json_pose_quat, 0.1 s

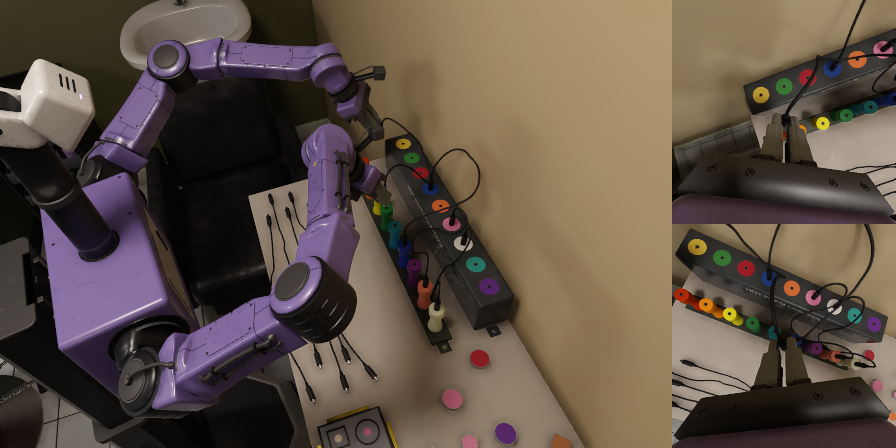R 575 -26 229, 50 -1 -86, 34 -92 21, 11. L 678 181 228, 45 -16 -88, -62 -77 -17, 10. Base. Camera 240 -655 1006, 22 60 -77, 89 -45 -10
{"right": {"position": [0.575, -0.026, 0.229], "rotation": [0.057, 0.945, 0.197, 0.254], "gripper": 0.011}, "left": {"position": [0.678, 0.181, 0.228], "rotation": [0.003, -0.908, 0.339, -0.246], "gripper": 0.010}, "base": [0.000, 0.000, 0.000]}

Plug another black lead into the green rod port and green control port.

{"right": {"position": [0.611, 0.023, 0.211], "rotation": [0.005, 0.932, 0.083, 0.352], "gripper": 0.000}, "left": {"position": [0.726, 0.162, 0.216], "rotation": [-0.060, -0.907, 0.238, -0.341], "gripper": 0.000}}
